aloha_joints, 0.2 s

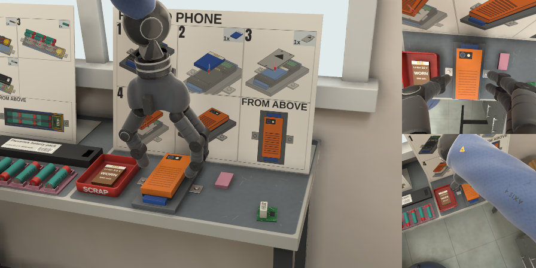R joints 120 30 -124 106 -65 17 -146, 775 -153 59, 6 1 -100, 62 -78 3, 77, tips 0 -51 177, 15 49 178, -15 49 178. Torso joints 523. Camera 402 -872 533, 47 75 -46, 84 -55 -4
[2.100, 0.521, -2.159, 1.849, -1.129, 0.291, -2.542, 0.50, 0.000, -0.051, 0.177, 0.015, 0.049, 0.178, -0.015, 0.049, 0.178, 0.523]

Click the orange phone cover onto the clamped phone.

[2.164, 0.586, -2.143, 1.971, -1.113, 0.173, -2.484, 0.50, 0.000, -0.051, 0.177, 0.015, 0.049, 0.178, -0.015, 0.049, 0.178, 0.523]
